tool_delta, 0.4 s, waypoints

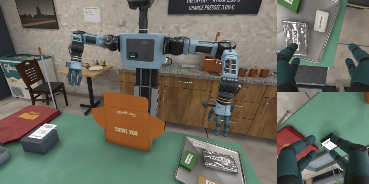R -393 317 821, -11 94 -33, 67 -18 -72, 28, tips 18 -22 131, 19 22 131, -19 22 131, -19 -22 131. L 402 444 580, 0 100 -1, 17 1 99, 102, tips 19 60 131, 19 -59 131, -19 -60 131, -19 59 131. Base. Camera 1364, 1 41 91, 100 -2 0

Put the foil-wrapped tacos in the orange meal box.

R499509502501500500499t500499500i500500500m500500500r500499500 L495495505499501500501t500500501i500500500m500500500r500501500 B548556440
